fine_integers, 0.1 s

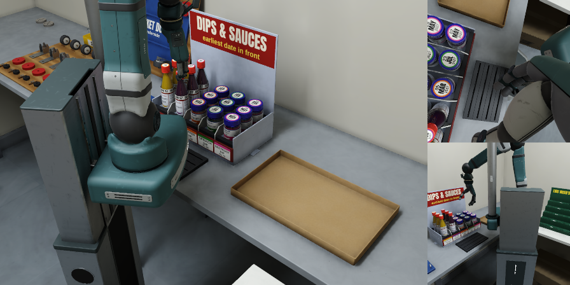R 71 395 335, -28 53 -80, 37 -71 -60, 69, tips 15 5 124, 23 88 126, 7 88 125. Base. Camera 390 -868 963, -14 80 -58, 99 15 -3
7142,39532,33454,-24340,-6005,2008,6861,1533,471,12434,2345,8816,12561,650,8849,12506,0,0,0

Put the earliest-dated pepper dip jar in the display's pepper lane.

done
